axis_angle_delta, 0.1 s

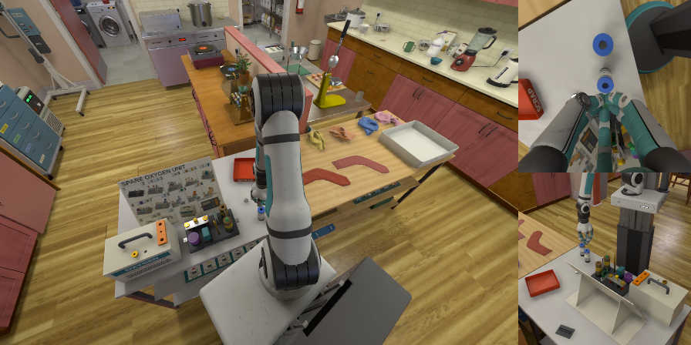R 390 -186 175, 0 0 -100, 3 100 0, 8, tips 0 -9 147, 10 -3 146, 8 11 147, -8 11 147, -12 -3 146. Base. Camera 2 138 1018, 50 -39 -77, -62 -79 0

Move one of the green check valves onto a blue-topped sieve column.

position: 0.0 0.1 -0.3; gripper: 0.5; thumb: 0.0 1.7 -1.1; index: -2.1 0.8 -1.5; middle: -1.6 -2.0 -1.7; ring: 1.6 -2.0 -1.7; little: 2.3 0.7 -1.7
